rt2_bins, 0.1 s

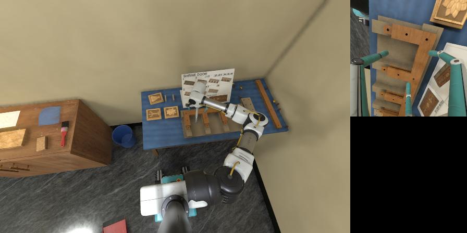R 538 -254 101, -10 -7 -99, 95 -29 -7, 129, tips 0 -71 199, 61 35 199, -61 35 200. Base. Camera 41 -18 1156, 43 -5 -90, -13 -99 0

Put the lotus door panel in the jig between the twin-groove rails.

0 137 145 128 125 125 123 67 128 128 128 128 128 128 128 128 128 128 128 128
